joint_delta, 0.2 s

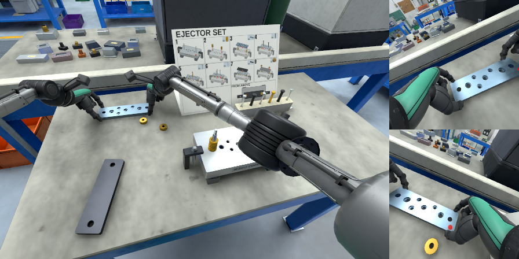R joints 70 6 -57 45 41 -50 43, 716 -4 16, 0 31 -95, 100 -3 -1, 33, tips 16 15 125, 16 81 125, 6 44 64, -10 41 57, -21 40 52. L joints 82 30 -87 50 86 -37 23, 721 177 16, -2 -31 -95, -100 3 1, 33, tips 16 -15 125, 17 -81 126, 6 -45 63, -10 -41 57, -22 -41 51. Torso joints 228. Base. Head -15 39. Camera 146 -22 478, 65 -20 -73, -26 -97 4

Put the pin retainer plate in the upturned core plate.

R498532507571497462518485t503538489i503462489m500501500r499501499l500500500 L522530495563474483548485t502463489i503538489m500500499r499499499l500500500 B500500500 E500499
